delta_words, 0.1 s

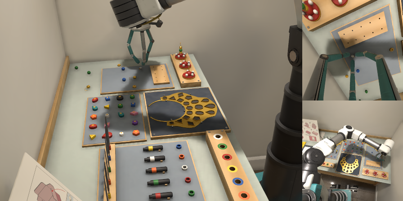R -62 611 1310, 0 100 -1, -73 -1 -68, 22, tips 0 -17 199, 15 8 199, -15 9 200. Base. Camera 658, -2 53 85, 100 4 0

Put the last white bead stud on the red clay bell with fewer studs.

R down 1 tipaway 0 open 1t500500500i500500500m500500500 B500500500
